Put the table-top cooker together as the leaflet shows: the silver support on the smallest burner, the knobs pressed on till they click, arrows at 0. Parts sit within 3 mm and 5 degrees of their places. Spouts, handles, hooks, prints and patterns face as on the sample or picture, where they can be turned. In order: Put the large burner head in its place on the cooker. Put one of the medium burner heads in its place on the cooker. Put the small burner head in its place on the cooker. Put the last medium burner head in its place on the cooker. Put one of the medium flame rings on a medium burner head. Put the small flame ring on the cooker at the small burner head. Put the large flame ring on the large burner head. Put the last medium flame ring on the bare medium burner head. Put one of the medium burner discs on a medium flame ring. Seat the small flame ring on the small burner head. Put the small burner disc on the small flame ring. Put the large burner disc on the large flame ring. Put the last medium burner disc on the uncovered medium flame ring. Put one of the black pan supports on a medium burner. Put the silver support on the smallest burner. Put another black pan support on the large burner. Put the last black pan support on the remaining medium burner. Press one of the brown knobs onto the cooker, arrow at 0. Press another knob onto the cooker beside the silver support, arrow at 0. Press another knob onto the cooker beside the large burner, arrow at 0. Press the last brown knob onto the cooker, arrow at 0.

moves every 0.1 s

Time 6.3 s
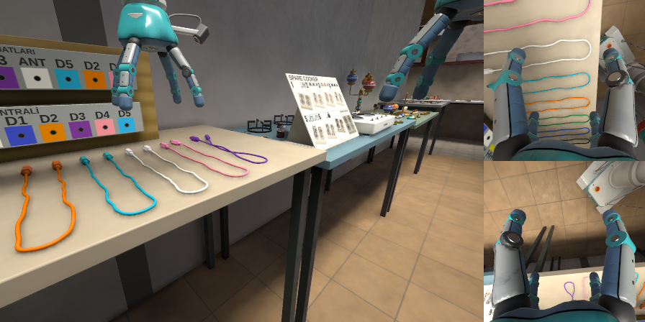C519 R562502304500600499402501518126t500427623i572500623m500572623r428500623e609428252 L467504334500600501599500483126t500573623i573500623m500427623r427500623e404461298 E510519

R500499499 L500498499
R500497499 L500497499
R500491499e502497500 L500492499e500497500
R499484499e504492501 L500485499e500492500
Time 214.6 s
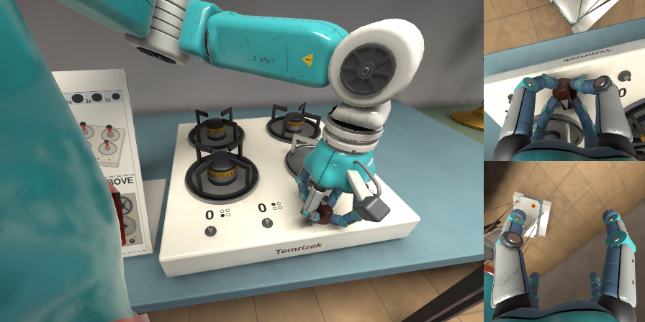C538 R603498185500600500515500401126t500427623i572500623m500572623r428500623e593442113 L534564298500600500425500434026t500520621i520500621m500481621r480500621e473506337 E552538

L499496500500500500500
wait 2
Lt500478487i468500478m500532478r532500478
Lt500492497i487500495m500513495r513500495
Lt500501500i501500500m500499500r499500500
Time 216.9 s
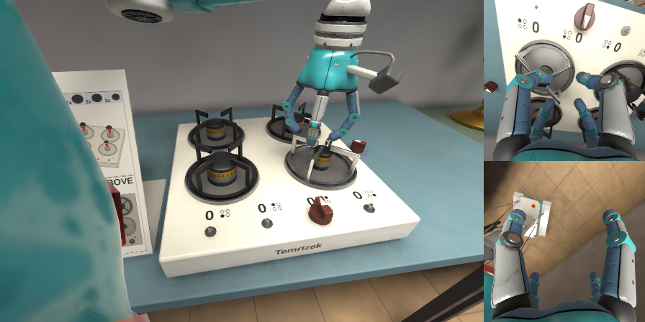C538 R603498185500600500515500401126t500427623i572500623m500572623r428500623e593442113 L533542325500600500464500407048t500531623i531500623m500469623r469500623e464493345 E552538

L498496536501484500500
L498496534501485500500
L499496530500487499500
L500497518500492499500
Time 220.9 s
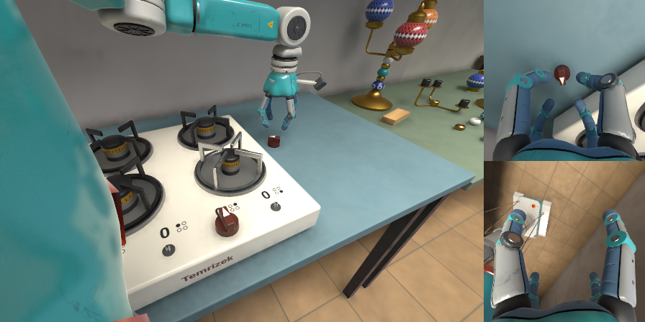C538 R603498185500600500515500401126t500427623i572500623m500572623r428500623e593442113 L526564373500600499548499412049t500531623i531500623m500469623r468500623e461498344 E552538

L498515504501492500500
L499504501
hold
hold
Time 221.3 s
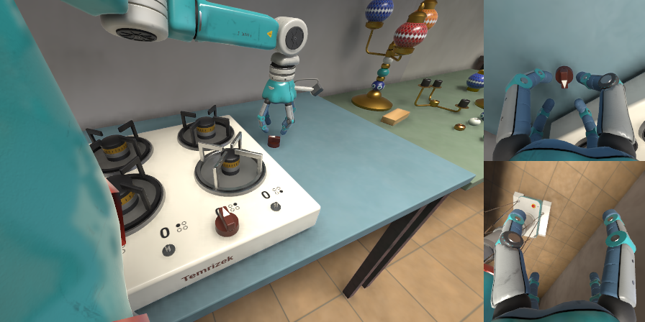C538 R603498185500600500515500401126t500427623i572500623m500572623r428500623e593442113 L526567374500600500552500415049t500531623i531500623m500469623r468500623e462500343 E552538

hold
hold
L499505500
L499513500
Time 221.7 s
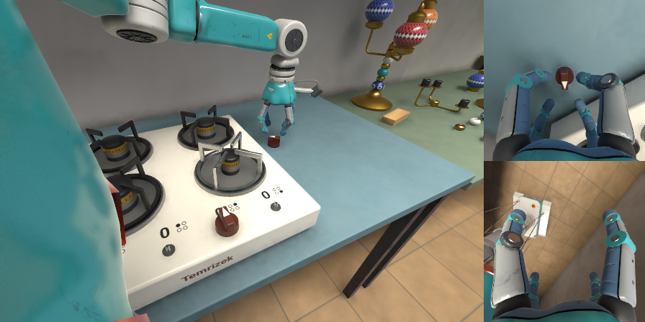C538 R603498185500600500515500401126t500427623i572500623m500572623r428500623e593442113 L526569374500600500552500415049t500531623i531500623m500469623r468500623e462500343 E552538

L500521499
L500525499t500497500i497500500m500503500r503500500
L500520499t500493498i490500497m500510497r510500497
L499511500t500498500i498500500m500502500r502500500
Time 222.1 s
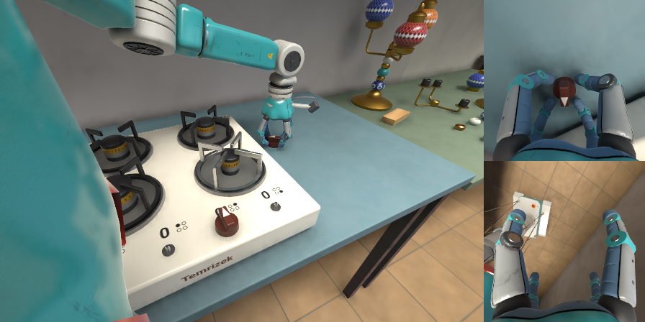C538 R603498185500600500515500401126t500427623i572500623m500572623r428500623e593442113 L526579374500600500552500415040t500527622i526500622m500474622r473500622e465504340 E552538

L499504500t500492498i489500497m500511497r511500497
Lt500502501i503500501m500497501r497500501
Lr497500501
Lt500499501i504500502m500500502r496500502
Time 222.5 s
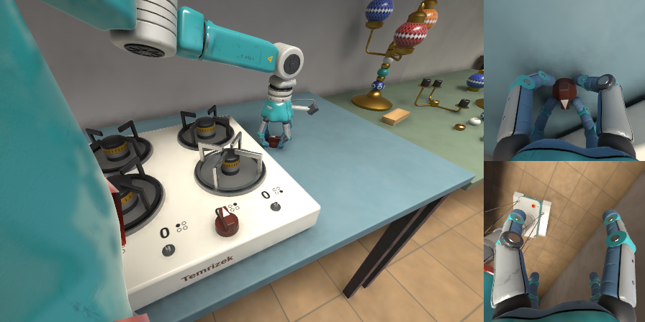C538 R603498185500600500515500401126t500427623i572500623m500572623r428500623e593442113 L526579374500600500552500415041t500527623i527500622m500473622r473500622e465505340 E552538

Lt500494500i502500501m500507501r498500501
Lt500494498i491500497m500508497r509500497
Lt500481491i470500485m500527485r530500485
Lt500471481i458500470m500538470r542500470
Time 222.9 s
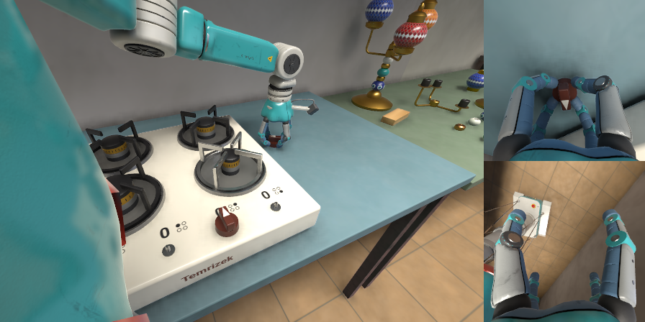C538 R603498185500600500515500401126t500427623i572500623m500572623r428500623e593442113 L526579374500600500552500415028t500521622i521500621m500480621r479500621e465505340 E552538

Lt500469478i460500468m500539467r540500468
Lt500470479i461500469m500538469r539500469
hold
hold
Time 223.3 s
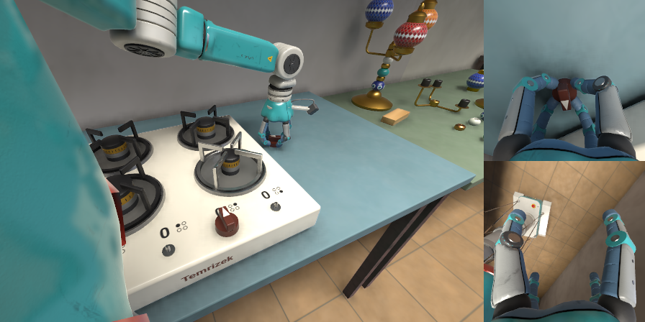C538 R603498185500600500515500401126t500427623i572500623m500572623r428500623e593442113 L526579374500600500552500415027t500520621i520500620m500480621r480500620e465505340 E552538

L500482500
L500465499500502500500
L499454495500508500500e485483510
L498450488499515500500e483481510
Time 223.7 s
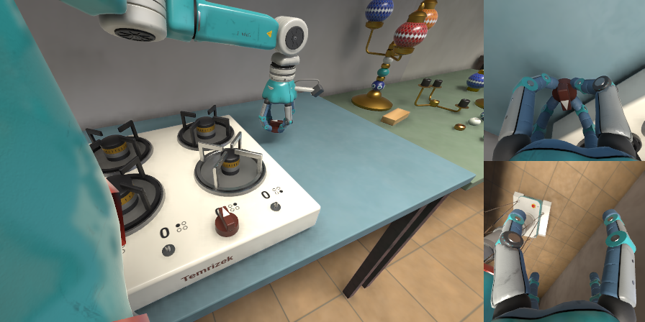C538 R603498185500600500515500401126t500427623i572500623m500572623r428500623e593442113 L526564372500600500544500410027t500520621i520500620m500480621r480500620e461500343 E552538

L496454477499518500500e479483508
L495461465500518500500
L494470457500517500500
L494477452499517500500
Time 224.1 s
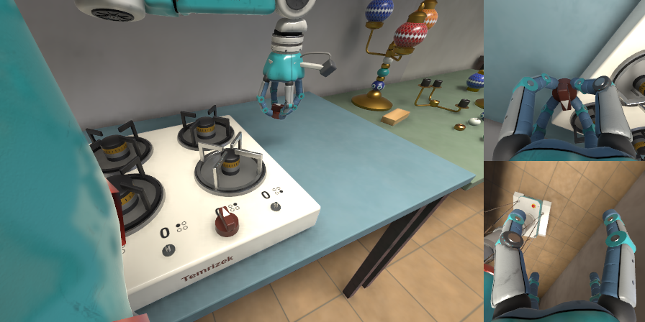C538 R603498185500600500515500401126t500427623i572500623m500572623r428500623e593442113 L523549357500600501519501402027t500520621i520500620m500480621r480500620e452493346 E552538

L493483449499518500500
L493488448499518500500
L492492447499517500500
L493494446500517500500
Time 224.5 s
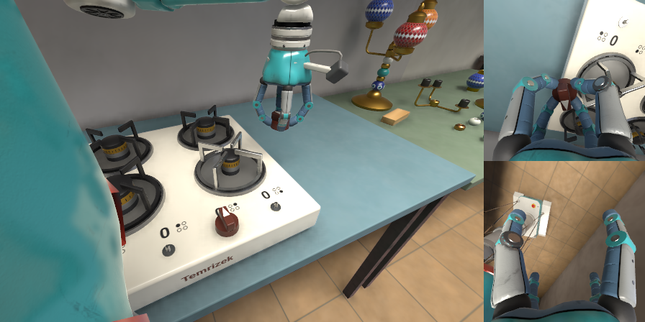C538 R603498185500600500515500401126t500427623i572500623m500572623r428500623e593442113 L520545334500600500492500400027t500520621i520500620m500480621r480500620e449492347 E552538

L493497446500518500500
L493500447499518500500m500538470
L493505448499517500500
L493511451500517500500
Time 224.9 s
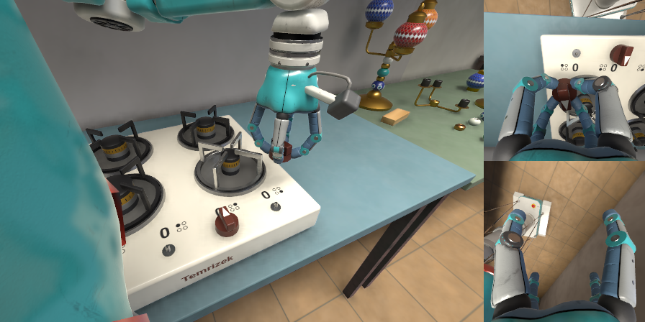C538 R603498185500600500515500401126t500427623i572500623m500572623r428500623e593442113 L517546310500600500465500406027t500520621i520500620m500480621r480500620e453496345 E552538

L495521463500516500500
L497526478499513500500
L498517490499507500500
L499505497
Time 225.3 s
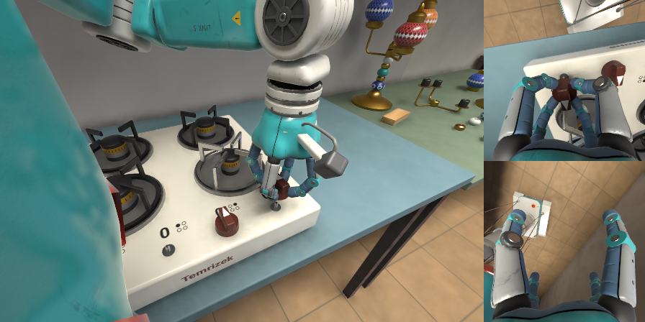C538 R603498185500600500515500401126t500427623i572500623m500572623r428500623e593442113 L516555302500600500451500413027t500520621i520500620m500480621r480500620e456503342 E552538

hold
hold
L500506501
L500513502500499500500
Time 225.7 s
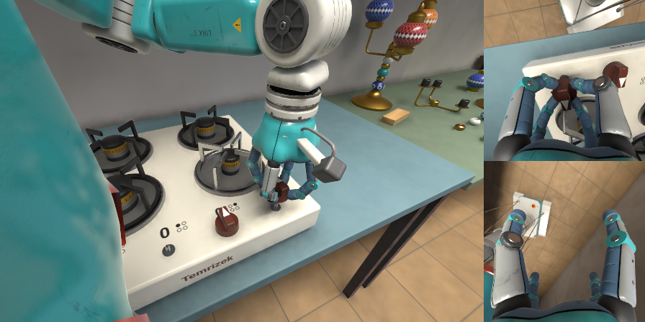C538 R603498185500600500515500401126t500427623i572500623m500572623r428500623e593442113 L516557302500600500451500413027t500520621i520500620m500480621r480500620e456503342 E552538

L500513501m500538471
L499509500
L499507499
L500506499
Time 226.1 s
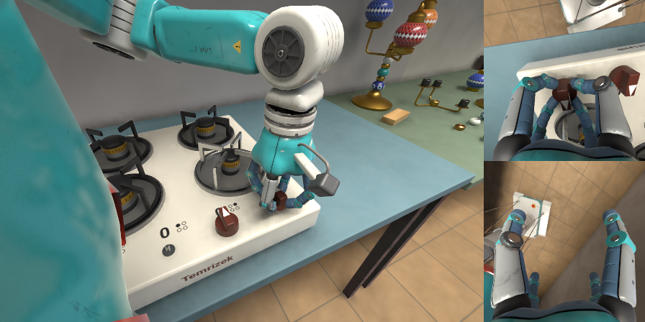C538 R603498185500600500515500401126t500427623i572500623m500572623r428500623e593442113 L516562302500600500452500412027t500520621i520500620m500480621r480500620e455505341 E552538

L500505500
L500505500
hold
hold
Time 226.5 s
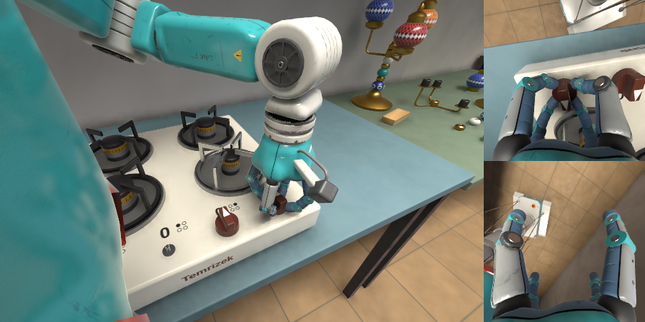C538 R603498185500600500515500401126t500427623i572500623m500572623r428500623e593442113 L517564302500600500452500412027t500520621i520500620m500480621r480500620e455507341 E552538

hold
L499503500
L499506500
L499510500
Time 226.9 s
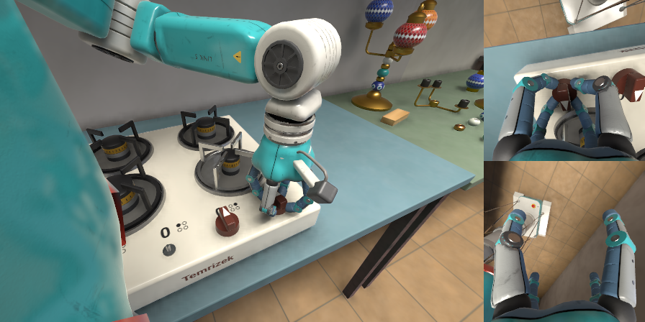C538 R603498185500600500515500401126t500427623i572500623m500572623r428500623e594442113 L517564303500600500452500412027t500520621i520500620m500480621r480500620e455507341 E552538

L499513500
L499514500t500471480m500539468
L499512500
L499508500
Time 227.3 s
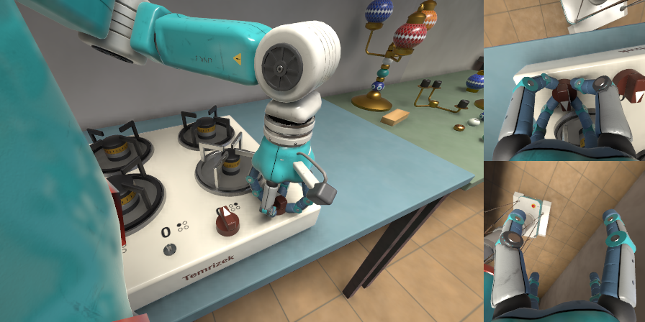C538 R603498185500600500515500401126t500427623i572500623m500572623r428500623e594442114 L517564303501600500452500412027t500520621i520500620m500480621r480500620e455507341 E552538

L499503500
L499499500
L499497500e499502499
L499496500e499502499
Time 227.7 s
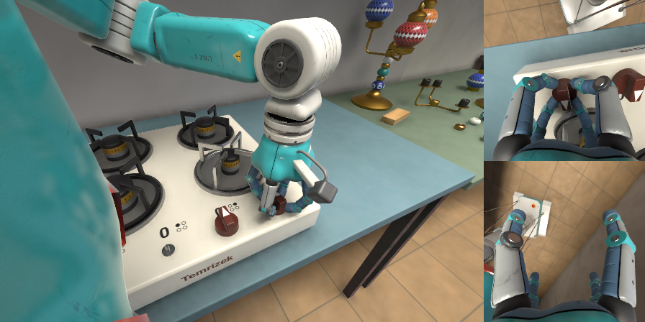C538 R603498185500600500515500401126t500427623i572500623m500572623r428500623e593442113 L516564302500600500452500412026t500520621i520500621m500480621r480500620e455507340 E552538

hold
hold
Lt500484491i477500487m500523487r523500487
Lt500499500i499500500m500501500r501500500
